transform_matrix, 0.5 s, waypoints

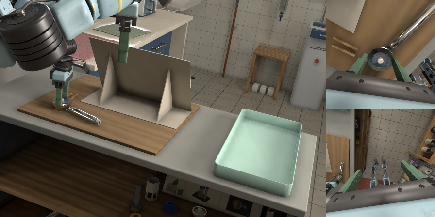R 482 -131 446, 0 0 -100, 0 -100 0, 110. L 265 431 54, 1 -1 -100, -14 -99 1, 71. Base. Camera 483 -1146 754, 10 91 -40, 99 -5 13
right matrix: 1.000 0.001 0.001 0.482 0.001 -1.000 0.003 -0.131 0.001 -0.003 -1.000 0.446; gripper: 0.110
left matrix: 0.990 -0.138 0.007 0.265 -0.138 -0.990 -0.008 0.431 0.008 0.007 -1.000 0.054; gripper: 0.071
base: 0.000 0.000 0.000

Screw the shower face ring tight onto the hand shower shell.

right matrix: 1.000 0.001 0.001 0.482 0.001 -1.000 0.002 -0.129 0.001 -0.002 -1.000 0.447
left matrix: 0.330 -0.944 0.002 0.264 -0.944 -0.330 -0.016 0.431 0.015 0.004 -1.000 0.049; gripper: 0.062
base: 0.001 0.000 0.000
